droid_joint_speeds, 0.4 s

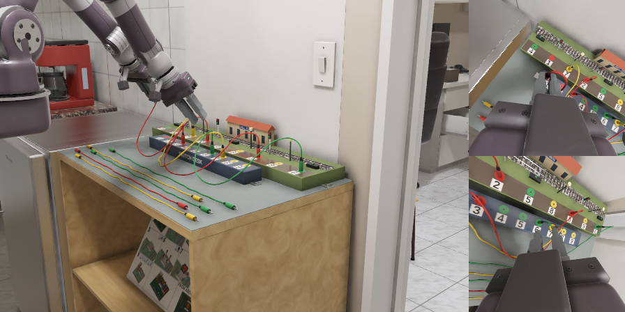R joints -27 26 54 60 -63 28 45, 568 -39 146, 54 -20 -82, 44 -76 47, 21. L joints -4 2 78 59 -80 19 102, 568 225 184, 60 28 -75, 41 -91 -1, 9. Torso joints 818. Base. Camera -167 -1174 408, 58 77 -27, 80 -61 -1

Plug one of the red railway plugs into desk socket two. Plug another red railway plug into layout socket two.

[0.25, -0.09, -0.17, 0.57, 0.00, 0.45, -1.14, 0.77, -0.23, 0.45, 0.05, -0.47, -0.08, -0.02, 0.06, 1.00, 0.000, 0.000, 0.000, 0.000]
